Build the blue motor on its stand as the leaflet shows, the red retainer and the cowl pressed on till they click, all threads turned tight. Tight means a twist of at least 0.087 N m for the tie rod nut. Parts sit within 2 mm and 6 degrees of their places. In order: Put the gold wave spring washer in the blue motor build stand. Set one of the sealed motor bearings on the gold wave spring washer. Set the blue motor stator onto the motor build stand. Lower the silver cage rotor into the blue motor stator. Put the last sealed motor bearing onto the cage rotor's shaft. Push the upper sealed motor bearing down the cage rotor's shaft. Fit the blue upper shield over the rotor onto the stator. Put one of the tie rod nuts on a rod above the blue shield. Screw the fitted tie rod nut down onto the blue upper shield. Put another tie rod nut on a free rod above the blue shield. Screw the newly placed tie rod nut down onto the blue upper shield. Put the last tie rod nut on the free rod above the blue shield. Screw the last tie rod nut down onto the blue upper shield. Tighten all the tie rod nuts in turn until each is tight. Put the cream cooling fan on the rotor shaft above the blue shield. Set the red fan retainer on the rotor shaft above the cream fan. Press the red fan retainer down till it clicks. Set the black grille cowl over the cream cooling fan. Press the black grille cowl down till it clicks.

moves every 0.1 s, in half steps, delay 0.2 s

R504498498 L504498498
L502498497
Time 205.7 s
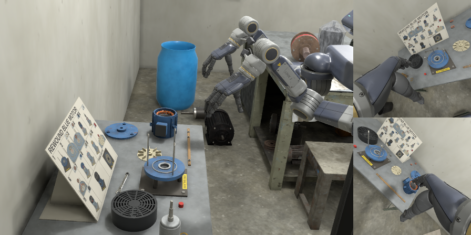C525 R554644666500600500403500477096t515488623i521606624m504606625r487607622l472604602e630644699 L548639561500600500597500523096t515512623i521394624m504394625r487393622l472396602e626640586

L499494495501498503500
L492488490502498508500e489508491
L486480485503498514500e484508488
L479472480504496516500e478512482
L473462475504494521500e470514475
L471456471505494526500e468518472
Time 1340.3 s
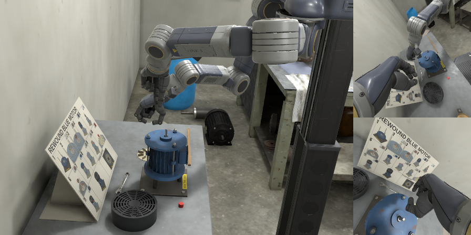C525 R486664580497600501401497517008t518530606i518564608m506543574r490540566l479539560e566637630 L495619529500600500514500401003t515462625i523445625m506444625r490460566l479461559e556552457

R544498496499446497500
R546500497499448497500
R540500499498458499500
R531500500500470500500
R518500501500484500500
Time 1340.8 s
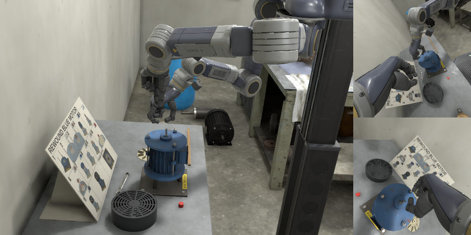C525 R497662579500600499406500465008t518530606i518564608m506543574r490540566l479539560e579639633 L496619530500600500514500401003t515462625i523445625m506444625r490460566l479461559e556552457

hold
R502498501
hold
hold
Rt500497504i500504506m500500504
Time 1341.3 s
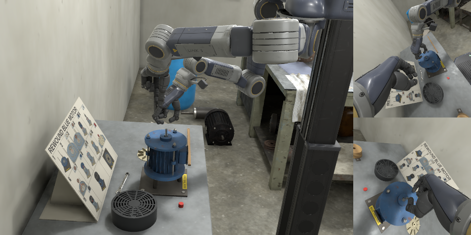C525 R500662578500600499412500452008t518530606i518564608m506543574r490540566l479539560e582640633 L495619530500600500514500401003t515462625i523445625m506444625r490460566l479461559e556552458

R502500504500498500500t500486514i498516515m499503520
Rt500471518i502531517m498524542
Rt499467513i505534510m500555546
R502498501t499471503i506522502m500554530
Rt497484498i505512498m502541509
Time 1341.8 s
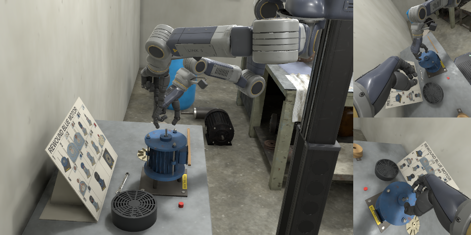C525 R500662579500600499413500451045t518510623i517588625m505553606r490540566l479539560e582640633 L496619530500600500514500401003t515462625i523445625m506444625r490460566l479461559e556552458

Rt498492498m501518500
hold
hold
Rm500501500
hold
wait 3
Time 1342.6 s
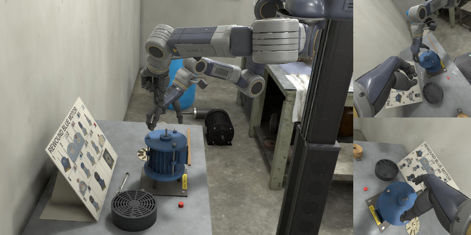C525 R500662578500600499413500451096t515488623i523606624m506606625r490540566l479539560e582640633 L495619530500600500514500401003t515462625i523445625m506444625r490460566l479461559e556552458

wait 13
Rt500504501i500498501m500499500
Rt500516502i500490502m500490500
Rt500517501i500488501m500488500
Rt500514501i500487501m500488500
Rt500511500i500490500m500488500
Rt500514500i500489500m500488500
Rt500514500i500491500m500488500
Rt500512500i500491500m500488500
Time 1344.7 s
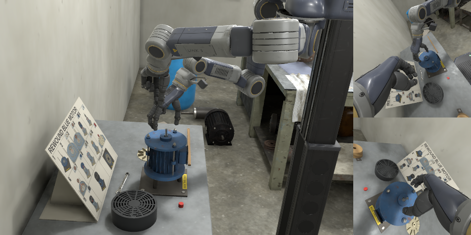C525 R500662578500600499413500451070t515506625i523591626m506592625r490540566l479539560e582640633 L495619530500600500514500401003t515462625i523445625m506444625r490460566l479461559e556552458

Rt500509500i500489500m500488500
Rt500509500i500489500m500488500
Rt500509500i500487500m500488500
Rt500503500i500492500m500495500
Rt500505499i500495499m500497499r500500499l500500499
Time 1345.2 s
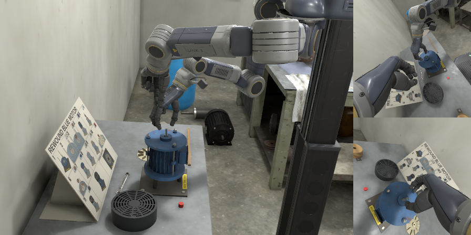C525 R500662578500600499413500451035t515524625i523575626m506572626r490540566l479539560e582640633 L495619530500600500514500401003t515462625i523445625m506444625r490460566l479461559e556552458

Rt500503500i500494500m500496500r499500500l500501500
Rt500504499i500496499m500497499r500500499l500500499
Rt500499500i500499500m501500500r500500501l500500501
Rt500502499i500498499m500499499r501500500
Rt500507498i500496499m500496499r500500499l500500499
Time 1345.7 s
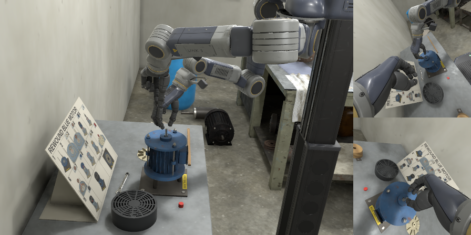C525 R500662578500600499413500451017t515531624i523563626m506564625r490540566l479539559e582640633 L495619530500600500514500401003t515462625i523445625m506444625r490460566l479461559e556552458

Rt500499500i500501500m500500501r499500500l501500500
Rt500503500i500499500m500499500r500500499l500500499
Rt500496501i500502501m500501501r500500501l500500501
Rt500503499i500498499m500498499r500500499l500500499
Rt500498500i500500501m500500501r500501500l501500500
Rt500499501r500500501
Rr500500501l500500501
Rt500499501
Ri500500499m500499499
hold
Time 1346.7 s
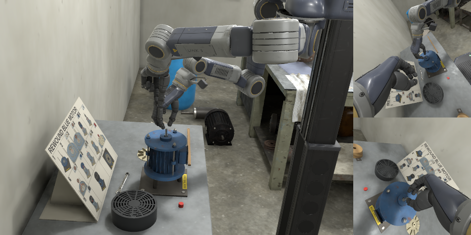C525 R500662578500600499413500451015t515532625i523562626m506563626r490540566l479539560e582640633 L495619530500600500514500401003t515462625i523445625m506444625r490460566l479461559e556552458

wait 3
R503504502
R503508502
R502512504
R504512505499500502500
R504512505
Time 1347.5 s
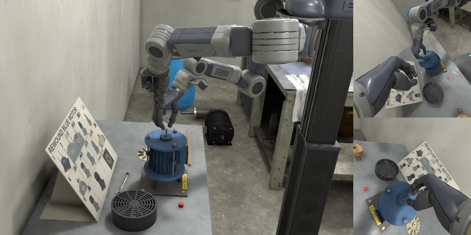C525 R501663578500600499413500451015t515532625i523562625m506561625r490540566l478539560e583640633 L495619530500600500514500401003t515462625i523445625m506444625r490460566l479461559e556552458

R502512504499500502500
R502512504
R503512502501502503500
R503512502
R503510502498500503500
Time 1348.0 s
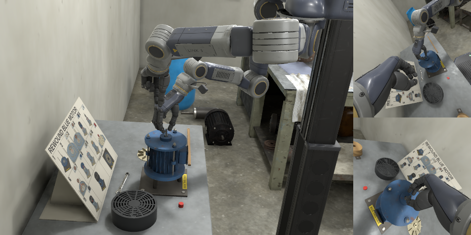C525 R501667579499600499413499451015t515532625i523562625m506561625r490540566l478539560e586640633 L496619530500600500514500401003t515462625i523445625m506444625r490460566l479461559e556552458

R502510504
R505512503
R503508502
hold
R502500501
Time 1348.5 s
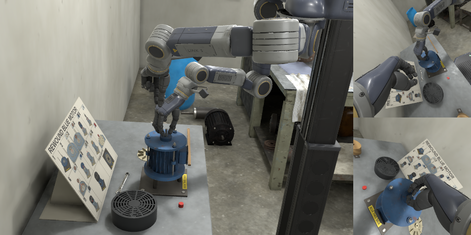C525 R501670579497600498412497452015t515532625i523562625m506561625r490540566l478539560e589640632 L496619530500600500514500401003t515462625i523445625m506444625r490460566l479461559e556552458

hold
hold
R503502502
R503506502
R501510503
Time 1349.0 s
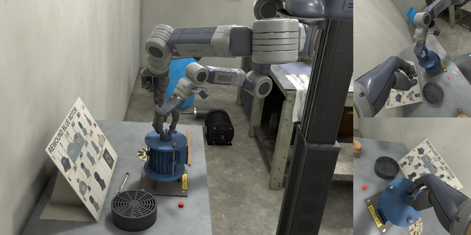C525 R501671579497600498412497452015t515532625i523562625m506561625r490540566l478539560e589640632 L495619530500600500514500401003t515462625i523445625m506444625r490460566l479461559e556552458

R501514503
R502516504500500500500
hold
hold
Rt499499500
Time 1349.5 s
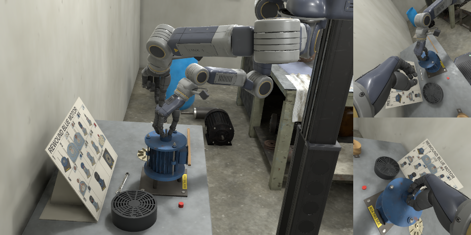C525 R501671579497600498413496452014t515533624i523562625m506561625r490540566l478539560e590640632 L496619530500600500514500401003t515462625i523445625m506444625r490460566l479461559e555552458

R502516501
Rt499499500
R503518502
R503520502t499499501
R503522502
R502526504
Rt499499501
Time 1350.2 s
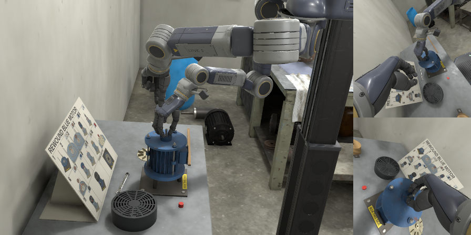C525 R501671579497600498412496452015t515532624i523562625m506561625r490540566l478539560e589640632 L496619530500600500514500401003t515462625i523445625m506444625r490460566l479461559e555552458

hold
hold
R502530501
R502532501t498498501
R502536504
hold
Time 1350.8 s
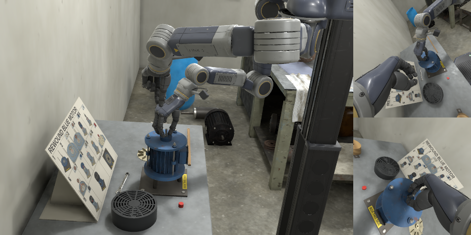C525 R501671579497600498412496452015t515532624i523562625m506561625r490540566l478539560e589640632 L496619530500600500514500401003t515462625i523445625m506444625r490460566l479461559e555552458

R502538504
hold
R501538503
hold
hold
R501540503
